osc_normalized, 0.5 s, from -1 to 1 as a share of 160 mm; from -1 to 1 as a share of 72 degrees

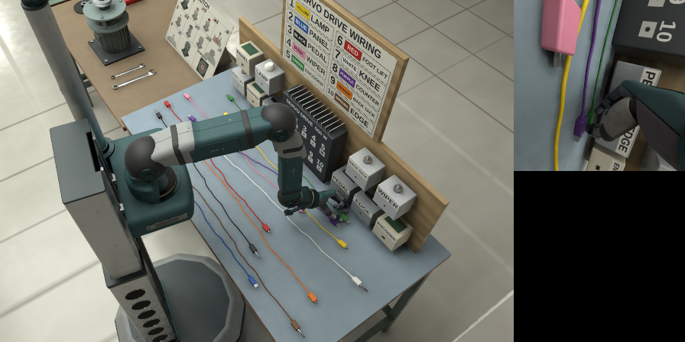R 626 -129 820, 49 -66 -57, 78 62 -5, 14, tips 15 26 124, 15 67 125, 6 44 74. Base. Camera 48 -763 2158, 23 55 -80, 93 -38 0

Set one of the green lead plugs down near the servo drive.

[0.000, 0.000, -0.045, 0.000, 0.000, 0.000, 0.71, 0.000, 0.000, 0.000, 0.000, 0.000, 0.000, 0.000, 0.000, 0.000, 0.000, 0.000, 0.000]
